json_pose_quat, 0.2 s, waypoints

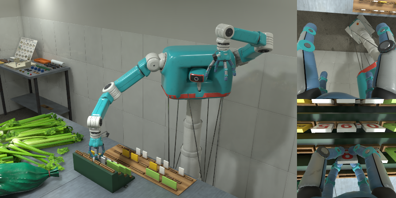R 282 -643 112, 5 1 -100, 100 -6 5, 15, tips 0 -14 123, 14 0 123, 0 14 123, -14 0 123. L 419 -2 621, 0 0 -100, 0 -100 0, 126, tips 0 73 123, 73 0 123, 0 -73 123, -73 0 123. Base. Camera 1857 -574 1063, -92 13 -36, 14 99 1
{"right": {"position": [0.282, -0.643, 0.112], "rotation": [0.015, 0.728, 0.685, 0.020], "gripper": 0.015, "thumb": [0.000, -0.014, 0.123], "index": [0.014, 0.000, 0.123], "middle": [0.000, 0.014, 0.123], "ring": [-0.014, 0.000, 0.123]}, "left": {"position": [0.419, -0.002, 0.621], "rotation": [0.000, 1.000, 0.000, -0.001], "gripper": 0.126, "thumb": [0.000, 0.073, 0.123], "index": [0.073, 0.000, 0.123], "middle": [0.000, -0.073, 0.123], "ring": [-0.073, 0.000, 0.123]}, "base": [0.000, 0.000, 0.000]}

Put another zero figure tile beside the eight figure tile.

{"right": {"position": [0.282, -0.643, 0.123], "gripper": 0.034, "thumb": [0.000, -0.025, 0.123], "index": [0.025, 0.000, 0.123], "middle": [0.000, 0.026, 0.123], "ring": [-0.025, 0.000, 0.123]}}
